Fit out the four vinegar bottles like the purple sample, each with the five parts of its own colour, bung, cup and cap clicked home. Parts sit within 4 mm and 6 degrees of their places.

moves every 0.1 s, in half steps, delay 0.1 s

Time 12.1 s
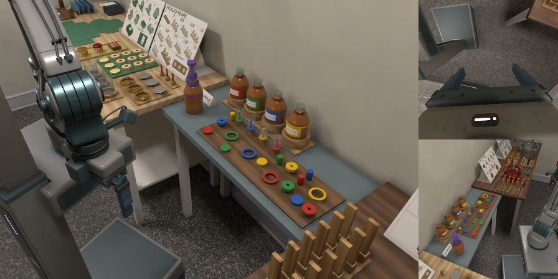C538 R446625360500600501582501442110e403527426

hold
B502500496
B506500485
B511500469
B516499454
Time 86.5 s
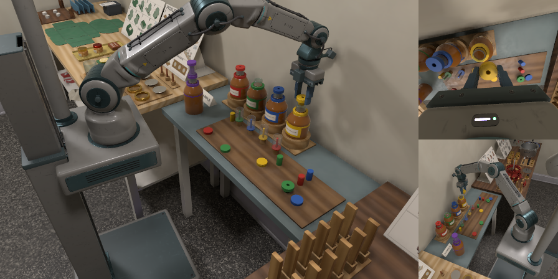C538 R578654502500600500553500415041e499568470

R510522529500490500500
R505532513
R501524503
hold
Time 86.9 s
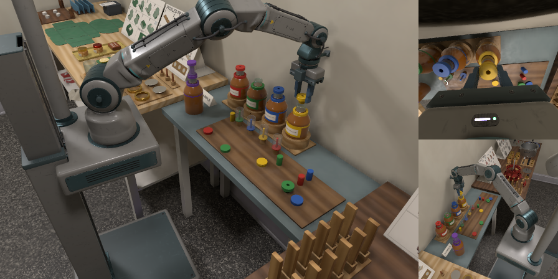C538 R579659505500600500555500417041e502572472

hold
hold
hold
R500504500
R499510502
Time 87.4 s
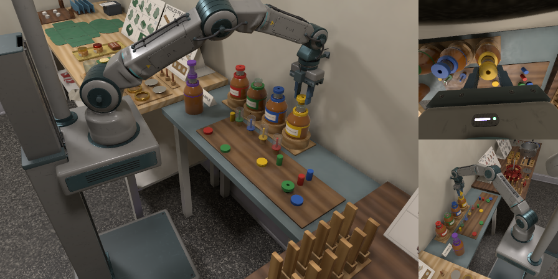C538 R579659505500600500555500417041e502572472

R499512502
R500510500
hold
hold
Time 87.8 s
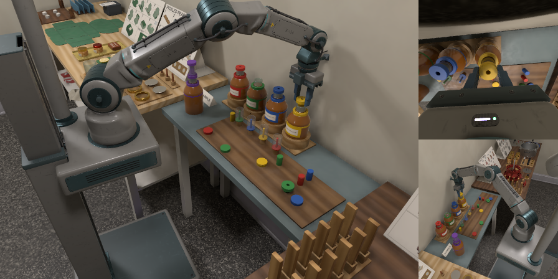C538 R579661505500600500555500417041e502573472

hold
R500510500
R500520500
R500524500
R500522500
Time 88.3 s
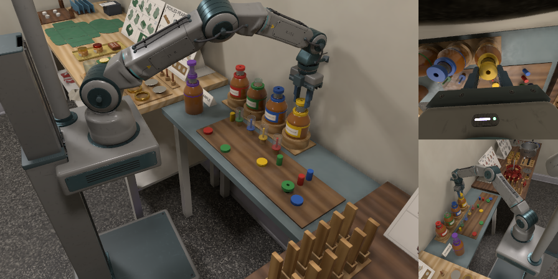C538 R579664505500600500555500417041e503574472

R500524500
R500528500
hold
hold
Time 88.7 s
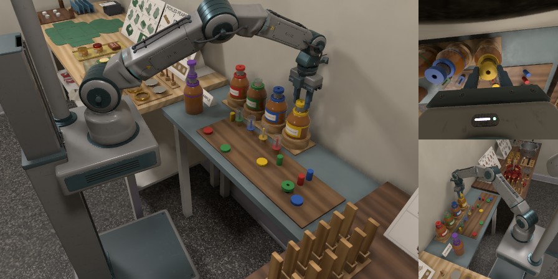C538 R579664505500600500555500417041e503575473

R498518499
R498508499
R498500499
R498496499
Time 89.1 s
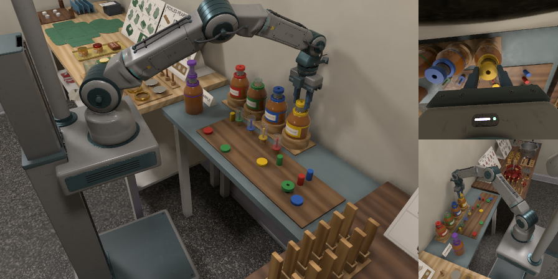C538 R579664505500600500555500417041e503574472

R498494499
hold
hold
R498498499500500500500
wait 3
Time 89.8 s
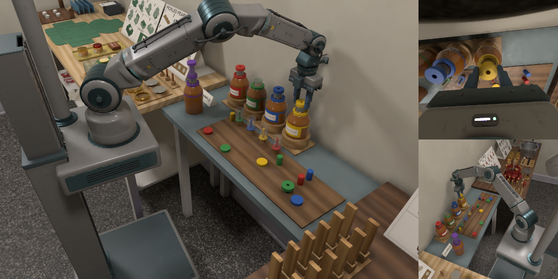C538 R579664505500600500555500417041e503574472

hold
hold
R500500500
hold
R498500499500500500513
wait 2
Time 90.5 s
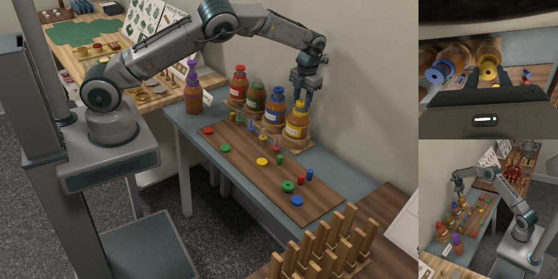C538 R579664505500600500555500417053e503574472

hold
R500494500
R498470495
R496450485500498500500
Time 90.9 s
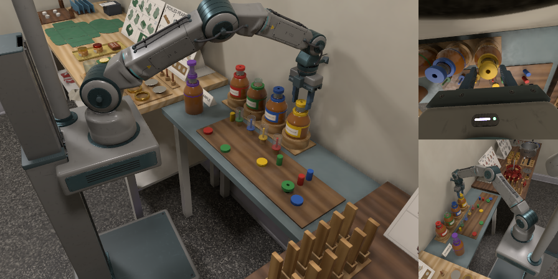C538 R579660504500600500555500417054e502572472

R486454460500490500500
R479474434499482502506
R475500414499478502500
R471524404500476500500
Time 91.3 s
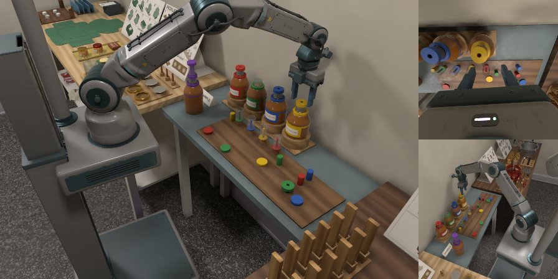C538 R574657490500600500566500425060e498565464

R470540401500474500500
R469546403498472499500
R470548406498472499500
R471548408500474500500
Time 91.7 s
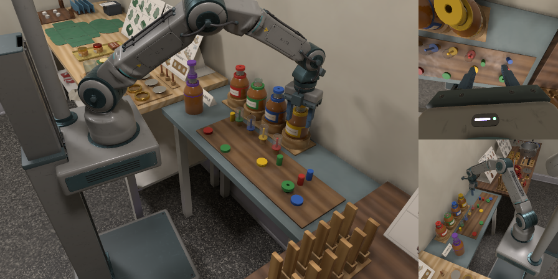C538 R567667469501600500580500440060e494562451

R472550406499474502500
R472554406499472502500
R473556409500472500500e494518435
R472562415500474500500e497526438
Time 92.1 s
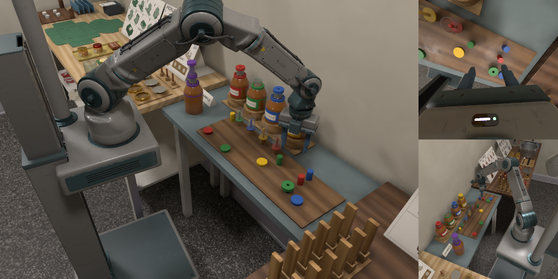C538 R561678449500600500591500458060e493564437

R477572429500478500500e504534451
R483578447498482499500e511540463
R491566469498490499500e515536478
R497546488
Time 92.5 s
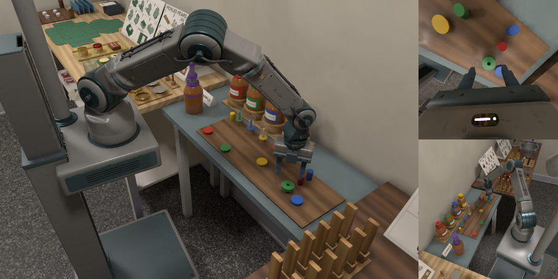C538 R558692439500600500595500468060e495572429

R499522497
hold
hold
hold
